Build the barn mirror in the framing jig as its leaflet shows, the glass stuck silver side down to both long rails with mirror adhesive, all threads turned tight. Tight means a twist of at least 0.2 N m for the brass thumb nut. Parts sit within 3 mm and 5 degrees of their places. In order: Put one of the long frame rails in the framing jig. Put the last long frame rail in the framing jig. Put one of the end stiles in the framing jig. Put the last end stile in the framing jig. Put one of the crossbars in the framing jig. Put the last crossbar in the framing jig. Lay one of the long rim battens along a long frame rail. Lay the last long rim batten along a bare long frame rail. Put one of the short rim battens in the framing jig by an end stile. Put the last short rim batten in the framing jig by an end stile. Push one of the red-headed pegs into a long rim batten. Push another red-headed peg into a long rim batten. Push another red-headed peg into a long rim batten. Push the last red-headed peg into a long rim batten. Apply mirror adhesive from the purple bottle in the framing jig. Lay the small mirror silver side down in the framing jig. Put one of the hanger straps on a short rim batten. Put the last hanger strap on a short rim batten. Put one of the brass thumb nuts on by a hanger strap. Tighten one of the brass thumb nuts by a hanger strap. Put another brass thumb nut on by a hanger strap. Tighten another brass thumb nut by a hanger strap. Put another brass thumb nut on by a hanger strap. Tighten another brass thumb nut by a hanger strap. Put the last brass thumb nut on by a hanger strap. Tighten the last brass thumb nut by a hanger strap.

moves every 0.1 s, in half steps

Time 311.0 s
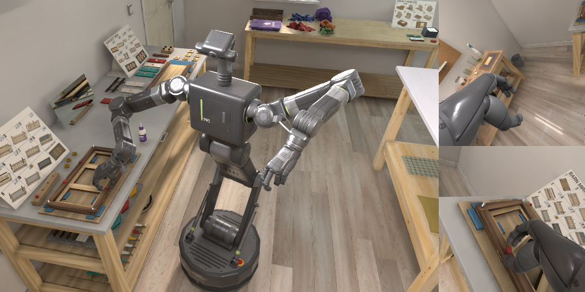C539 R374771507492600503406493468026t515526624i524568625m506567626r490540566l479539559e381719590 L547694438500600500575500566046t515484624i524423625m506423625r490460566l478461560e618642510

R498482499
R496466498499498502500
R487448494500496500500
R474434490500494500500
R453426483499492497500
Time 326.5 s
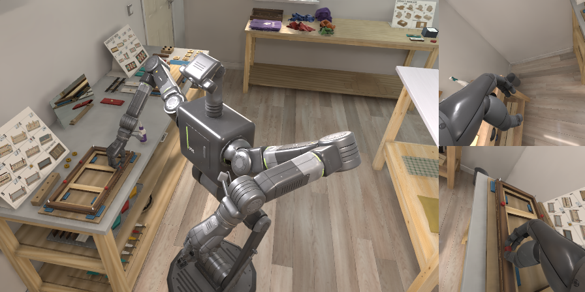C539 R381771543500600498434499425007t515535625i525558626m507557625r489543556l478542551e426676617 L491694371500600500593500536046t515484624i524423625m506423625r490460566l478461560e582643414

R500504500t500498500i500502500m500502500
Rt500497500i500502500m500502500
Rt500496500i500503500m500503500
Rt500489500i500509499m500509499r500499502l500499501
Rt500487500i500511499m500510499r500498506l501498505
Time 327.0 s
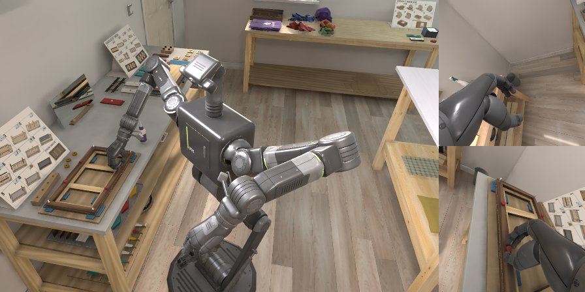C539 R381771543501600498434499425018t515532624i525565625m506565625r490542557l478541552e426676617 L491694371500600500593500536046t515484624i524423625m506423625r490460566l478461560e582643414

Rt500487500i499510499m500506500r500499505l500499504
Rt500490501i499502501m500501501r500499503l501499506
Ri499498501r501498504
Rm500499500l501499503
Rt500504499i500499499m500498499r500500503
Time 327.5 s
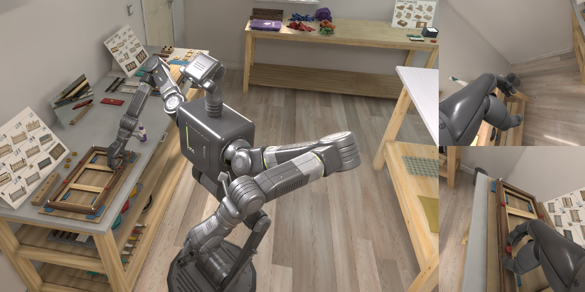C539 R381771543500600498434499425031t515522624i524569626m506568625r490539564l479539559e426677617 L491694371500600500593500536046t515484624i524423625m506423625r490460566l478461560e582643415

Rt501511499i500497499m500496499r500501500l500500499
R498490499t501516497i499496499m500494498r500500497l501500497
R495474496r500500497
R493454481496502498500t499495501i500501500m500504501r500500502l500500502
R490438465490506493500i501502501r500500502
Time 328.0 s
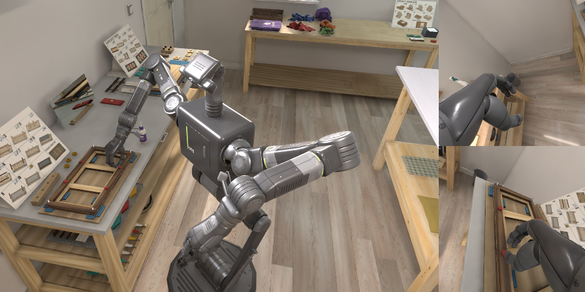C539 R381766542501600497434498425014t516535622i523566625m506563624r491540563l479539557e427674617 L491694371500600500593500536046t515484624i524423625m506423625r490460566l478461560e582643414

R485436442483510488500r500500502l500500502
R479446422478516486500t500497501r500500502l500500501
R476456410473518481500
R472458408472518480500
R473460406473518481500
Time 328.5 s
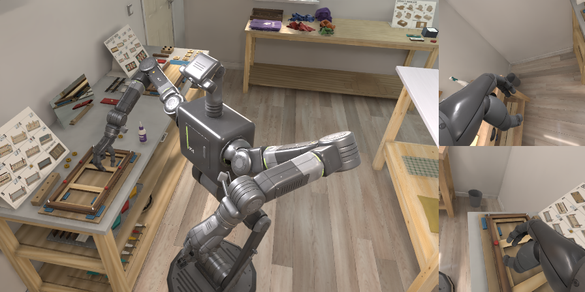C539 R375751519515595473422494437026t515526624i524567626m506568625r491540566l479539560e419678614 L491694371500600500593500536046t515484624i524423625m506423625r490460566l478461560e582643414

R475460405473520483500
R476460408473520483500
R475458405471520482500
R475460407472518480500
R475460405472518480500
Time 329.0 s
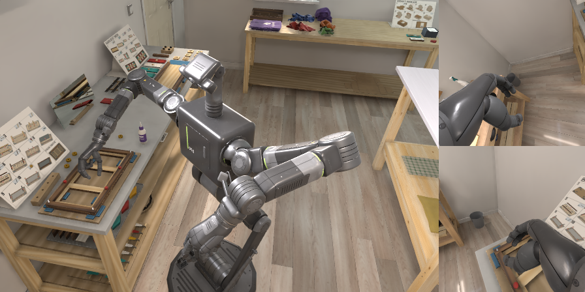C539 R369740493523582447412495453026t515526624i524567626m506568625r491540566l479539560e405688605 L491694371500600500593500536046t515484624i524423625m506423625r490460566l478461560e582643415

R475460405473520481500
R475462405473520483500
R478466417476518485500
R483474437482514487500
R489482462488508492500e480508471
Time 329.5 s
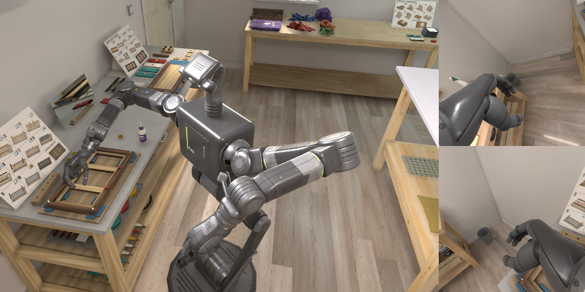C539 R364731471524566429406500467026t515526624i524567626m506568625r491540566l479539560e393697592 L491694371500600500593500536046t515484624i524423625m506423625r490460566l478461560e582643415

R496492485
hold
hold
hold
hold
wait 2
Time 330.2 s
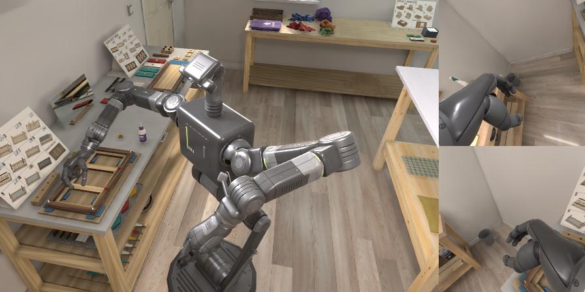C539 R364731471524565428405499468026t515526624i524567626m506568625r491540566l479539560e392697590 L491694371500600500593500536046t515484624i524423625m506423625r490460566l478461560e582642415

R500500500
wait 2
B499500499
B496498490
B489495476
B481492460
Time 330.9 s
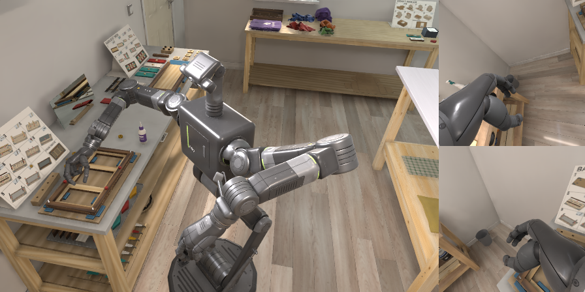C539 R364731478521565427404500472026t515526624i524567626m506568625r491540566l479539560e396697595 L486695373500600501595500531046t515484624i524423625m506423625r490460566l478461560e580642414

B474490447
R504496511 B469488436
B466487429
B466487428
B467488431
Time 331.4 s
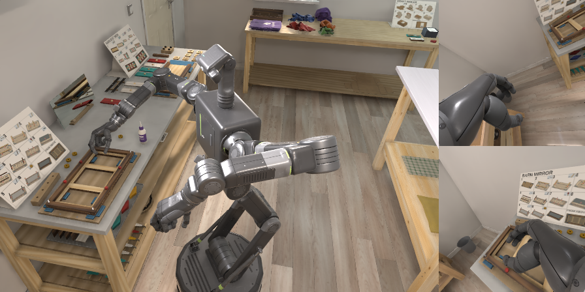C539 R374731527503565424400499496026t515526624i524567626m506568625r491540566l479539560e430697630 L466694395500600500600500508046t515484624i524423625m506423625r490460566l478461560e568642411

B471489437
B476490448
B482492461
B489496477
B495498489
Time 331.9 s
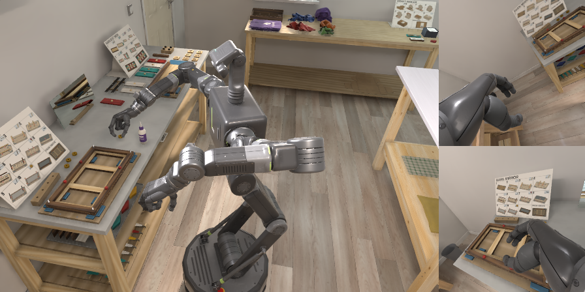C539 R385731554491565424401499511026t515526624i524567626m506568625r491540566l479539560e460697649 L457694410500600500600500493046t515484624i524423625m506423625r490460566l478461560e557642410

B496495488
B492490474
B486484457
B480479444
B476475435
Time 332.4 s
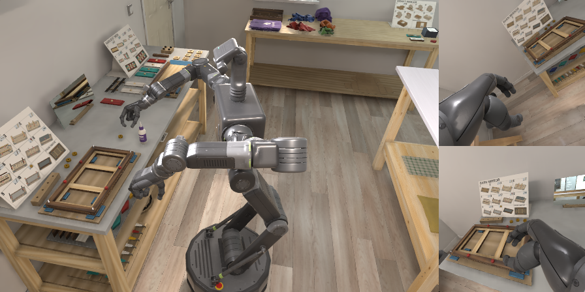C539 R394731579481565427403500525026t515526624i524567626m506568625r491540566l479539560e479697662 L445695427500600501598500479046t515484624i524423625m506423625r490460566l478461560e548642413

B475474429
B475474429
B476475431
B479478440
B483482451
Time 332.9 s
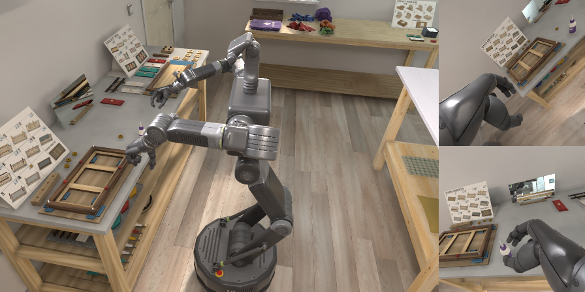C539 R422731622464565433412499547026t515526624i524567626m506568625r491540566l479539560e525697682 L435694462500600500590500456046t515484624i524423625m506423625r490460566l478461560e530642423

B488487465
B494493480
hold
hold
hold
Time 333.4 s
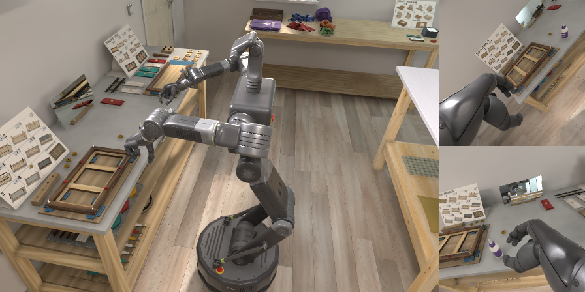C539 R428731629460565435414499552026t515526624i524567626m506568625r491540566l479539560e537697685 L433695468500600500587500452046t515484624i524423625m506423625r490460566l478461560e525642427

hold
hold
hold
hold
hold
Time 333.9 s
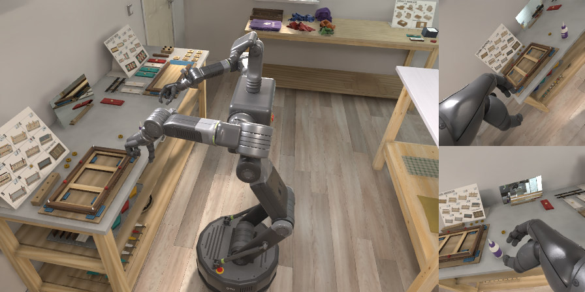C539 R428731630460565435414499552026t515526624i524567626m506568625r491540566l479539560e538697685 L433694469500600500588500452046t515484624i524423625m506423625r490460566l478461560e525642427

hold
R485512493497504503500t500495500i500505500m500505500
R471528487490508507500t500489500i500511500m500510500
R454548476484510510500t500485500i500515500m500515500
R441560471481514513500t500486500i500513500m500514500
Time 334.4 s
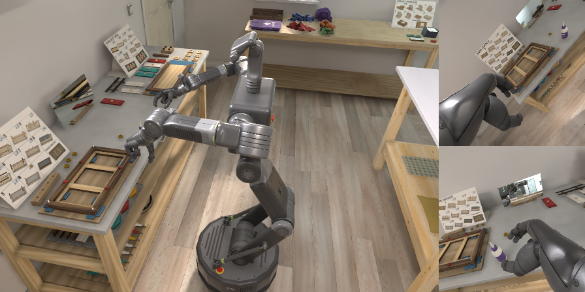C539 R421738626453557433417499556052t515514625i524581626m506581625r491540566l479539560e533703684 L433694468500600500588500452046t515484624i524423625m506423625r490460566l478461560e525642427

R435568468478516514500i500508500
R437564469480518515500
R448552474483516512500
R463538481487512509500
R479520493493506506500
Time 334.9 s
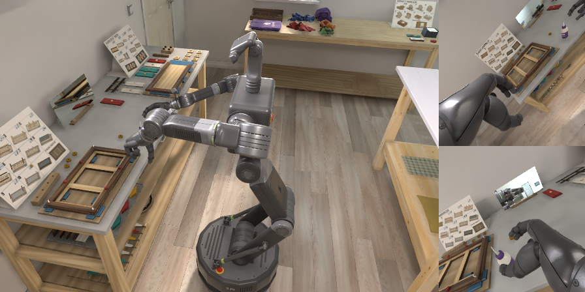C539 R407751619440541431425500566064t515508625i524586626m506587625r491540566l479539560e523725674 L433694468500600500588500452046t515484624i524423625m506423625r490460566l478461560e525642427

hold
hold
hold
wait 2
Re506518492
Re513538482
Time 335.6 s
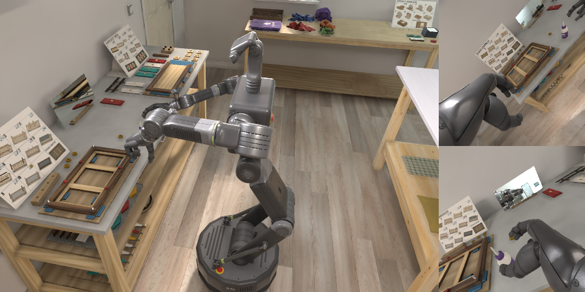C539 R407751619440541432425500566064t515508625i524586626m506587625r491540566l479539560e523729672 L433694468500600500588500452046t515484624i524423625m506423625r490460566l478461560e525642427

R500500500e516548474
R500498500e514548469
Re514550465
Re514552460
Re511554457
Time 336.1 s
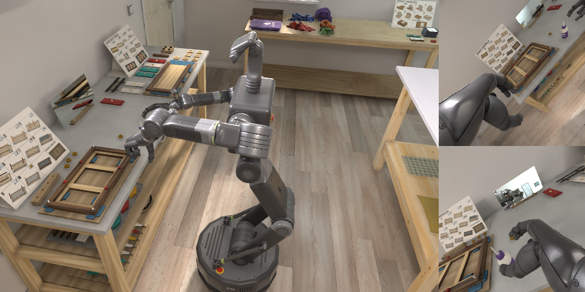C539 R407751619440541432425500566064t515508625i524586626m506587625r491540566l479539560e527741664 L433694468500600500588500452046t515484624i524423625m506423625r490460566l478461560e525642427

Re510554450
Re508554444
Re506542452
hold
hold
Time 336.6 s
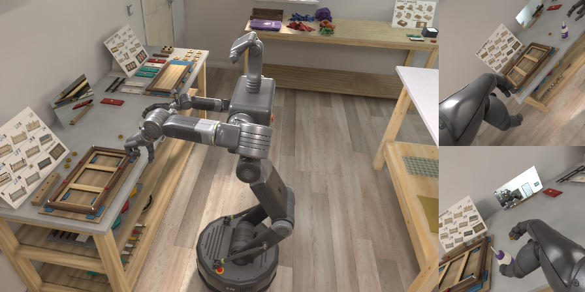C539 R407751619440541431425500566064t515508625i524586626m506587625r491540566l479539560e528752653 L433694468500600501588500452046t515484624i524423625m506423625r490460566l478461560e525642427

hold
R495516497t500504500i500496500m500496500
R489534491t500505500m500495500
R482552481i500496500
R477558474499502502500t500504500r500501499
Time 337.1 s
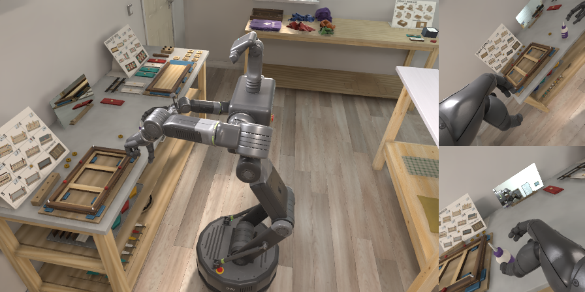C539 R405756617440541432425500566056t515511625i524582626m506583625r491540566l479539560e527754650 L433694468500600500588500452046t515484624i524423625m506423625r490460566l478461560e525642427

R472554470t500501500r500501500
R469544466
R473526472t500499500
R482516481
R491506491
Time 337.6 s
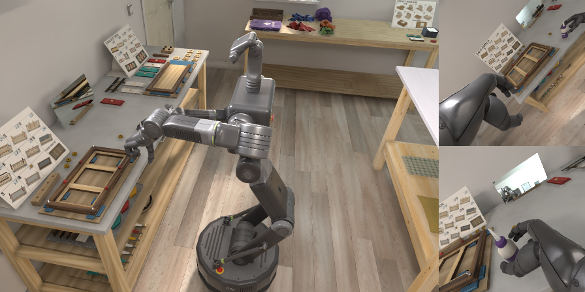C539 R398767609439540432425500567054t515513625i524581626m506582625r491541566l479539560e522759640 L433694468500600501588500452046t515484624i524423625m506423625r490460566l478461560e525642427

hold
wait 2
R501500503
hold
R500500504
hold
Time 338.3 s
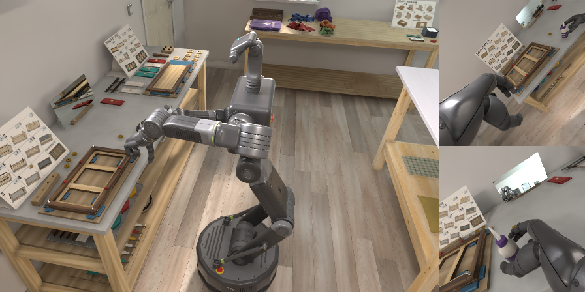C539 R398768609439540432426500567054t515512625i524581626m506582625r491541566l479539560e522759639 L433694468500600501588500452046t515484624i524423625m506423625r490460566l478461560e525642427

R500500504
hold
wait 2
Rt500505500i500495500m500495500
hold
Ri500495500m500495500
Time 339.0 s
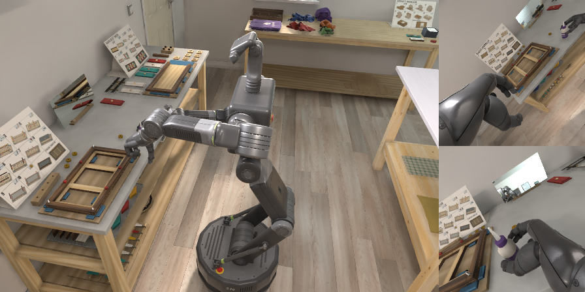C539 R398768609439540432426500567046t515516625i524577626m506577625r491541566l479539560e522759639 L433694468500600501588500452046t515484624i524423625m506423625r490460566l478461560e525642427

Rt500504500i500494500m500495500
Rt500504500i500494500m500495500
Rt500504500i500494500m500495500
Rt500501500i500494500m500495500
Rt500500499i500499500m500495500
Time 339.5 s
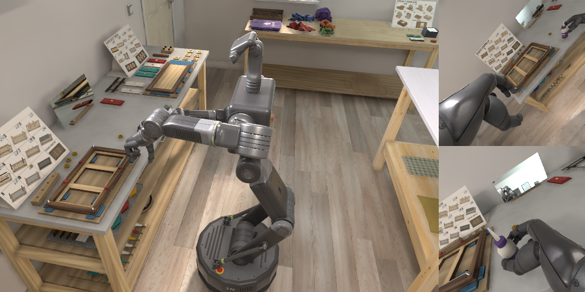C539 R398768609439540432426500567037t515518625i524570626m506570625r491541566l479539560e522759639 L433694468500600501588500452046t515484624i524423625m506423625r490460566l478461560e525642427

Rt501508499i499496499m500498499r499500499
Rt501516497i499494498m500497498r499500497l500500498
Rt502521496i499491498m500494498l501500497
Rt501519496r500500497
Ri499490498m499492498r500500497l501501497
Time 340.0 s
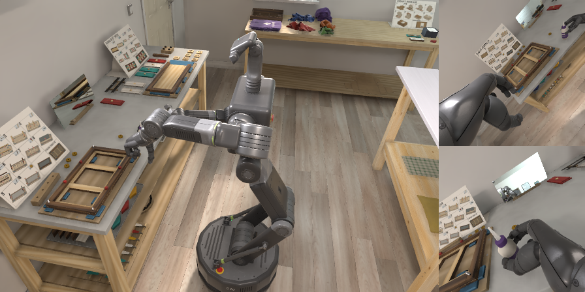C539 R398768609439540432426500567034t515521624i524570626m507571625r490540562l479539557e522759639 L433694468500600501588500452046t515484624i524423625m506423625r490460566l478461560e525642427

hold
Rr500500497l500500498
Rt502518496l500500498
Rr500501497l500500498
R501492503
R501480503r500501498l500501498
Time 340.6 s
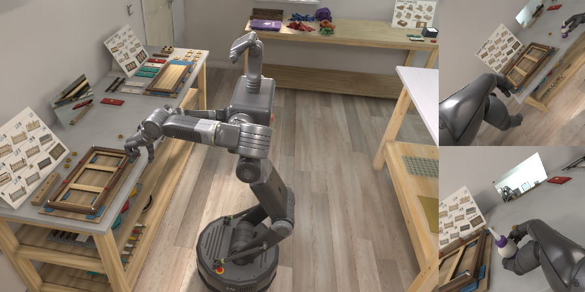C539 R398767609439541432426500567034t515521624i524570626m506570625r490541558l478540553e522759640 L433694468500600501588500452046t515484624i524423625m506423625r490460566l478461560e525642427

R501460503
R502442505
R508430512498504499500r500501499l500501499
R514424522498510499500e499494513
R524424535496516498500
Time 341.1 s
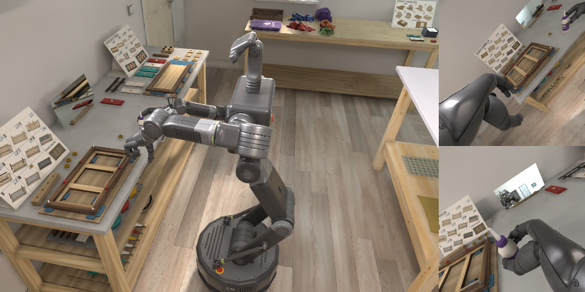C539 R400751612436540435429501570034t515521624i524570626m506570625r490542556l478542551e521758642 L433694468500600501588500452046t515484624i524423625m506423625r490460566l478461560e525643427

R534424551495522497500
R542430561495528497500
R544434567495530497500
R543434568493530497500
R543432568493532497500
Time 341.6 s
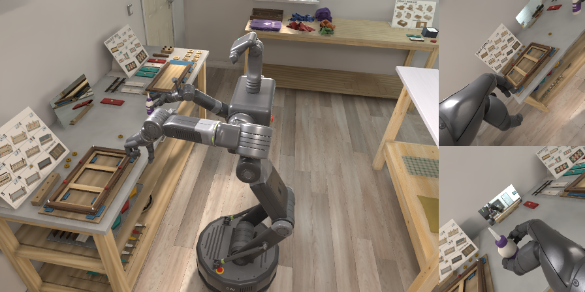C539 R410733629422539451449507586034t515521624i524570626m506570625r490542556l478542551e524758643 L433694468500600501588500452046t515484624i524423625m506423625r490460566l478461560e525643427

R545432569493532497500e495490511
R544434567493532497500e488486517
R543432568493532497500
R544432571493532497500
R543432568493532497500
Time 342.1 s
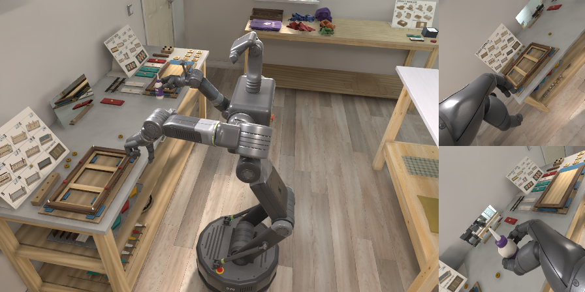C539 R422715648412539473477514596034t515521624i524570626m506570625r490542556l478542551e520755646 L433694468500600501588500452046t515484624i524423625m506423625r490460566l478461560e525642427

R542434568494532495500
R537440559495528496500e465466528
R529452546496522498500
R518470533496514498500
hold
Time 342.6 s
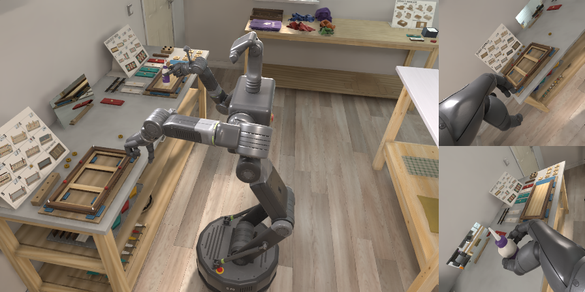C539 R430703660409540489496518598034t515521624i524570626m506570625r490542556l478542551e513748651 L433694468500600500588500452046t515484624i524423625m506423625r490460566l478461560e525642427

R500496504
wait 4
R500498500
hold
hold
hold
B500500502
B500501507
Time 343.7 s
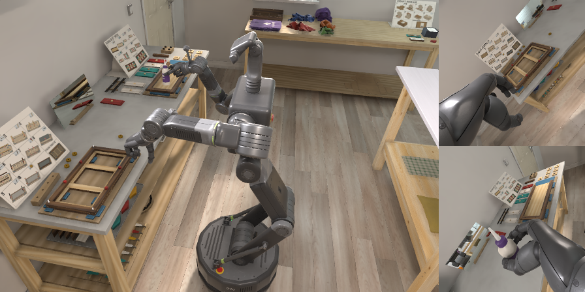C539 R430703660409540489496518598034t515521624i524570626m506570625r490542556l478542551e512747652 L433694468500600500588500452046t515484624i524423625m506423625r490460566l478461560e525642427

B501502516
B502503525
B502504533
B503505541
B503506548
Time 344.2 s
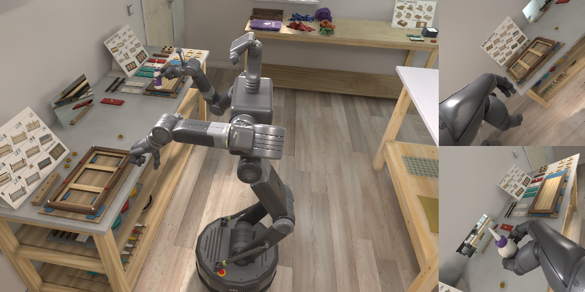C539 R418703648411540480486518597034t514521624i524570626m506570625r490542556l478542551e501747647 L441694457500600500592500461046t515484624i524423625m506423625r490460566l478461560e536642425

B504506556
B504507561
B504508568
B504509572
B504509576
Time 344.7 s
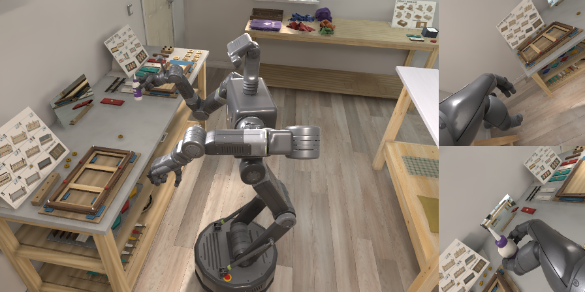C539 R396703614418540460464518592034t514521624i524570626m506570625r490542556l478542551e476747633 L461694434500600501599500483046t515484624i524423625m506423625r490460566l478461560e562642425

R500498500 B505509581
B505510583
B505510584
B505510585
B505510585
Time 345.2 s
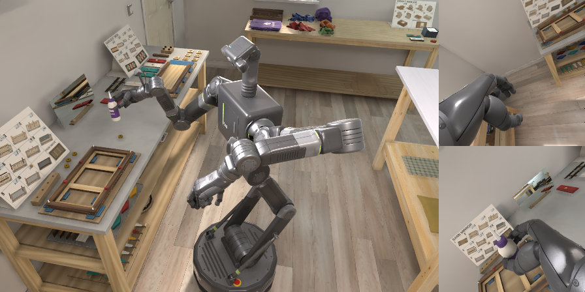C539 R379703565434540437438518577034t514521624i524570626m506570625r490542556l478542551e450747607 L496694413500600501599500513046t515484624i524423625m506423625r490460566l478461560e595642434

Ri498489497m500492497r500501500 B505510584
B505510581
B504509579
B504509575
B504508571
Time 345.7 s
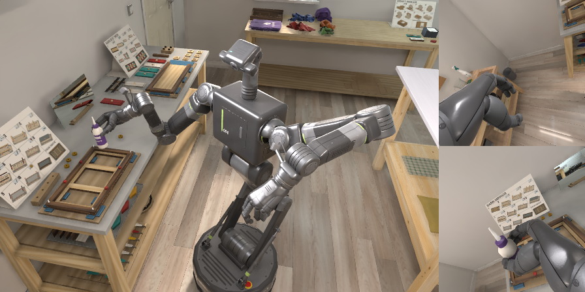C539 R378703514455540420419518555034t514521624i523569626m506570625r490543556l478542551e434747575 L535694403500600501591500542046t515484624i524423625m506423625r490460566l478461560e623643453

B504508565
B504507560
B504506552
B503505545
B502505538
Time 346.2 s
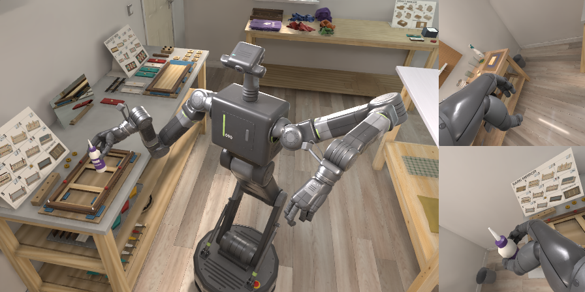C539 R386703478473540413409518537034t514521624i523569626m506570625r490543556l478542551e428747550 L563694403499600500580500560046t515484624i524423625m506423625r490460566l478461560e639643470

B502504529
B501502521
B501501513
hold
hold
